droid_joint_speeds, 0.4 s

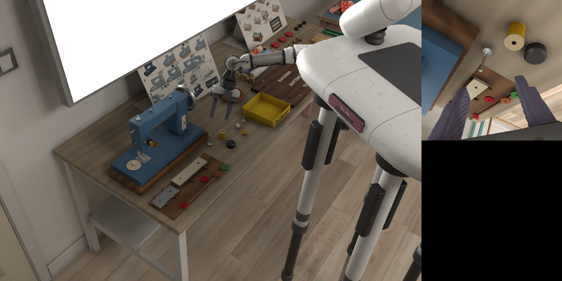R joints 33 91 -99 101 -62 68 73, 660 233 128, -31 39 -87, -28 -91 -31, 54. Torso joints 636. Base. Camera -644 831 1266, 69 -29 -66, -39 -92 0

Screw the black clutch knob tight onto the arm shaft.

[-0.10, 0.27, -0.19, 0.40, -0.51, -0.07, 0.30, 0.51, 0.003, 0.000, 0.000, 0.000]
